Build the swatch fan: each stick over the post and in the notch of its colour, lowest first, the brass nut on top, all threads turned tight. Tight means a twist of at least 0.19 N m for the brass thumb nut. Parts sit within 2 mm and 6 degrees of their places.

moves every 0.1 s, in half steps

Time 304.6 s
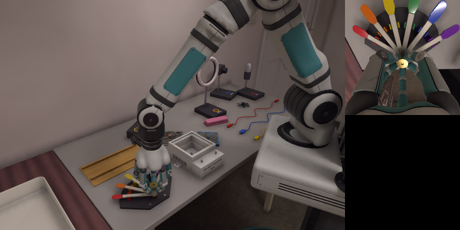C527 R487638402500600500596500471025t500479647i519493647m512516646r489517647l481494647e554499412

R502498501500600500500i501501499m498497500l500499500
R502498501500602500500t500501500i497502499m500499500r501498499l502500499
R502498501500602500500t500506498i489504496m495494496r505492496l509502495
R502498501502602501500t500511495i483506491m491489492r509486492l516505491
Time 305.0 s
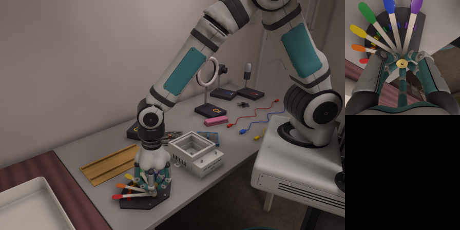C527 R487638402500600500549500413023t500479646i519493647m511515646r489516646l481494647e554499412

R500498500502602501500t500512494i480507489m489486490r511484490l520506489
R500498500499602502500i481507488l520505489
R502498501499602502500
R501498503500602500500m489488491l519503490
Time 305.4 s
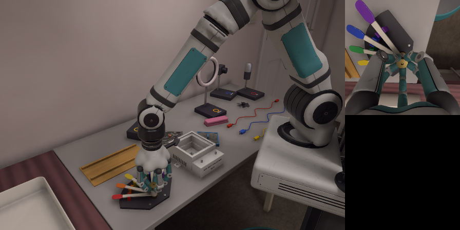C527 R487638402500600500474500403020t500481646i518494647m511513646r490515646l482496646e554499412

R501498503500602500500i481506489
R501498503500602500500
R501498503500602500500
R501498503500602500500
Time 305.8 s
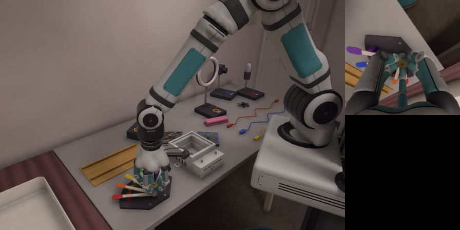C527 R487638402500600500414500449020t500481646i518494647m511513646r490515646l482496646e554499412

R502498501499602502500
R504498501499602502500
R504498501500602500500
R503498503500602500500
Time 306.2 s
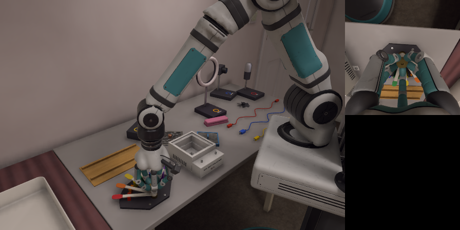C527 R487638402500600500403500523020t500481646i518494647m511513646r490515646l482495647e554499412

R504498501500602500500
R504498501500604500500m488489491r510486490l519503489
R504498501500604500500
R504498501499602502500
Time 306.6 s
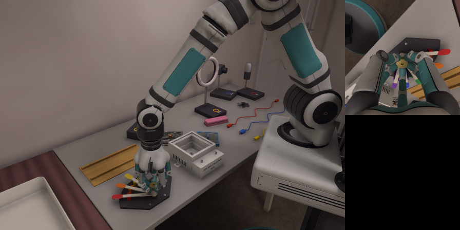C527 R487638403500600500447500585020t500481646i518494647m511514646r490515646l482495647e554499412

R504498501499602502500
R504498501500602500500
R504498501500602500500
R502498501500602500500
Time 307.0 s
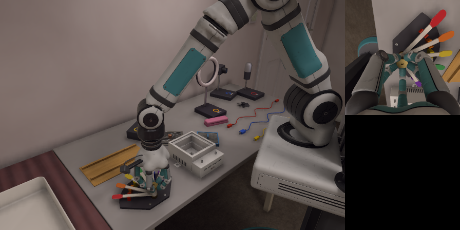C527 R487638403500600500512500599020t500481646i518494647m511514646r490515646l482495646e554499412

R503498499500602500500i480505489l519502489
R503498499500602500500
R503498499500602500500
R502498501500582500500
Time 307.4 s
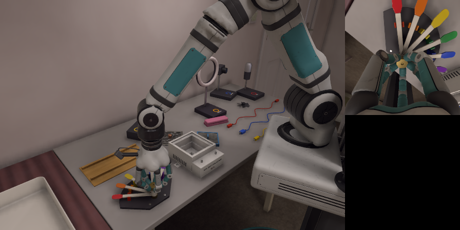C527 R487638403500600500584500555020t500481646i518494647m511513646r490515646l482495646e554499412

R502498501500552500500
R502498501500526500500m488490491l520501489
hold
Ri481507489m487491492l520500490
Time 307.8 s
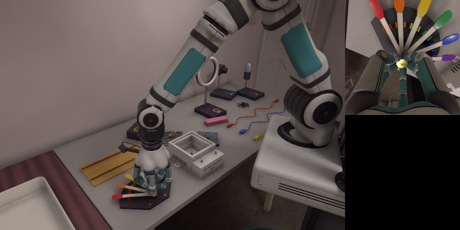C527 R487638403500600500594500533020t500481646i518493647m512513646r491515646l482496646e554499412

hold
Rt500510495i482507489m489490492r508486491l519502490
Rt500505498i491503496m494496497r504493497l510500496
Rt500499500i500499500m500499500r501500500l501500500
R502498501499498502500m500501500r500501500l499500500
R502498501499496502500i501500499m500501499r500500499
R502498501500484500500t500499499i500500499m500501499r499500499l499499499
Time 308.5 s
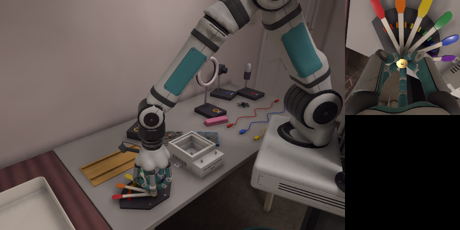C527 R487638403500600500594500534024t500479646i519492647m513514646r490517646l480496647e554499412

R502498501500466500500i501500499r499501499l499499499
R502498501500440500500t500496500i503499500m502503500r498502500l497498500
R502498501500414500500t500497501r499503500
R502498501500400500500t500499500m501502500r499502500l498499500
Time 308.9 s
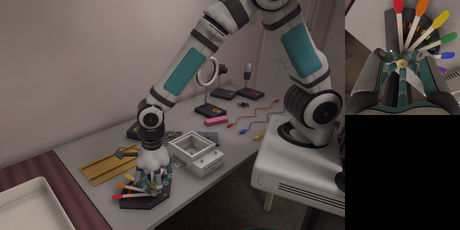C527 R487638402500600500570500571029t500476646i522492647m514517646r488519646l478494647e554499412

R502498501500396500500t500500501i502499500m501502500r498502500l498499500
R502498501500394500500t500500501i502500500m500502501l499499500
R502498501500394500500t500499501m500502501r498501501
R502498501499396502500t500499500m500502501l500499500
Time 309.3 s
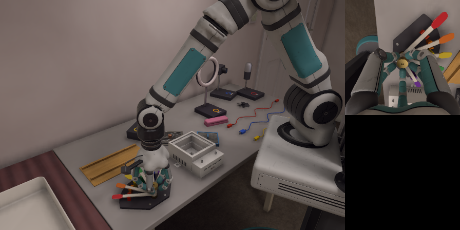C527 R487638402500600500498500600032t500476647i524492647m515519646r486520646l476493647e554499412

R502498501499396502500
R502498501500394500500
R502498501500394500500
R502498501500396500500
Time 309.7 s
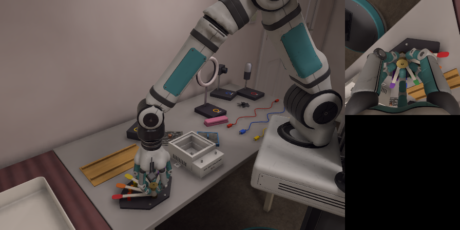C527 R487638402500600500427500569034t500475646i524492647m514520647r485521647l476493647e554499412

R502498501500396500500
R502498501500394500500
R502498501500394500500
R502498501500396500500
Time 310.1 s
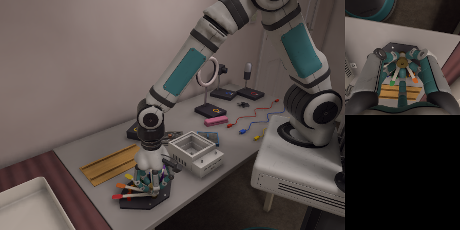C527 R487638402500600500400500496034t500475646i524492647m514520647r485521647l476493647e554499412

R502498501500396500500
R504498501500394500500
R504498499500394500500
R503498499500396500500
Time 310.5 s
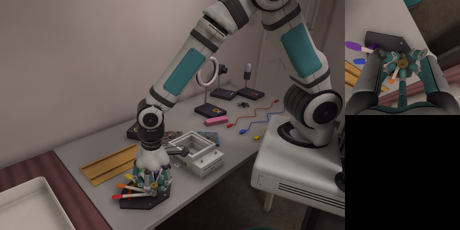C527 R487638402500600500426500433034t500475646i524492647m514520647r485521647l476493647e554499412

R502498501500396500500
R502498501499394502500
R504498501499394502500
R504498501500396500500
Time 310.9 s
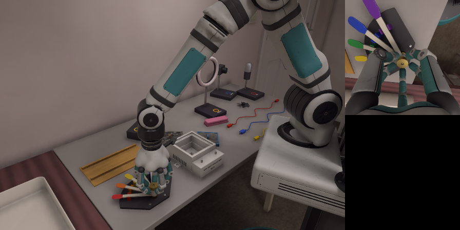C527 R487638402500600500506500400034t500475646i524492647m514520647r485521647l476493647e554499412

R502498501500396500500
R502498501500394500500
R504498501500394500500
R504498501499396502500
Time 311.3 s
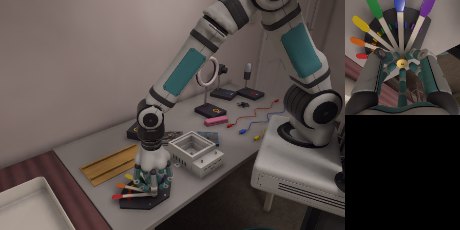C527 R487638402501600500576499435034t500475646i524492647m514520647r485521647l476493647e554499412

R502498501499396502500i499501500r500499500l501500500
R502498501500416500500t500503500i496502500m498497500r502496500l504501500
R502498501500448500500t500505500i495502500m497496500r503495500l505501500
Ri495502500m497496500l505501500
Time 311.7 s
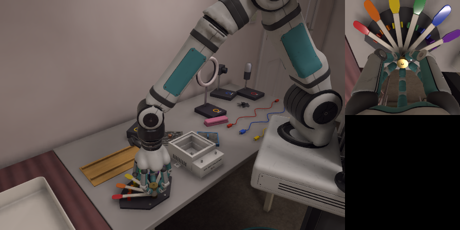C527 R487638402500600500599500490029t500477646i522493647m513518647r487518647l479493647e554499412

R504498501500508500500t500505500i494502500m497496500r503495500l505502500
R504498501500544500500t500499500i494502500m497496500r503495500l505502500
R502498501500578500500t500499500i499500500m497495500r501499500l501500500
R502498501500598500500t500505498i493504496m496495497r504494496l507501496
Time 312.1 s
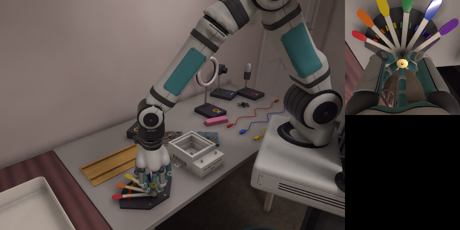C527 R487638402500600500592500461024t500478647i519492649m512515648r489516648l481496648e554499412

R502498501500604500500t500511495i485506491m491489492r509488491l515503491
R500498500500604500500t500516492i479508486m486484486r512482487l524505486
R502498501500604500500t500516491i479507486m484485486r511482487l524504486
R502498501502604501500m482486487
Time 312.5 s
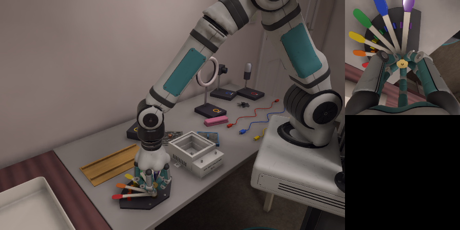C527 R487638402500600500538500407021t500480646i517493646m515511646r492516646l481498647e554499412

R502496501502604501500t500515492i480509488m481488487r509481488l523502487
R500496500499604502500i483512489m480490488r506479488l524498487
R499496502499606502500i485516489m480491488r502478489l524494488
R499496502500606500500i485518488l524492487
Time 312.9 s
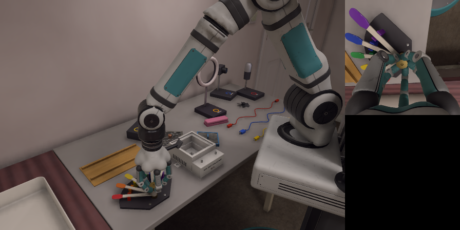C527 R487638402500600500461500408020t500481646i514488646m514510646r496517645l481502646e554499412

R499496502500604500500i486519488m479491488r500476488l524491487
R501496503500606500500i486520488m479492488r499476488l524490487
R501496503499606502500t500515492i487522488r497475488l525489487
R501496503499606502500i488523488m478493488r496474488l525489487
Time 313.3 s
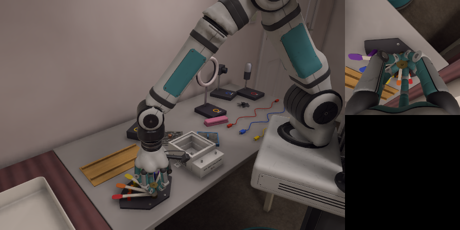C527 R487638402500600501408500461020t500481646i513488646m514510645r497518645l482501646e554499412

R501496503498608499500l525487487
R501496503498608499500
R503496503500608500500t501517491m478495490l526486487
R509498503500608500500t501519490i486508491m485494492r500479490
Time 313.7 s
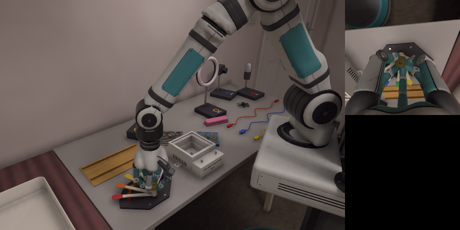C527 R485638403500600500407500538018t500477648i512508641m503513643r491512644l483502645e553499412

R511498500500606500500t501521489i487495494m495485491r499485494
R505498493500586500500t501520489i490488499r505492495l521496488
R498500493500554500500t501518489i489484499m505488496r507502499l514508491
R498502493499528502500t501518489i487483497m506488497r508505501l513510492
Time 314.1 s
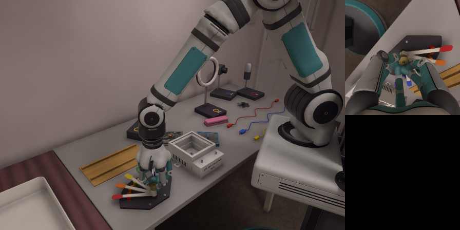C527 R488637404501600501446500584014t500480647i512513639m495511639r487500641l489488644e554499412

Rt500516491i486488496m505488496r514498494l514514490
hold
R494504494
hold
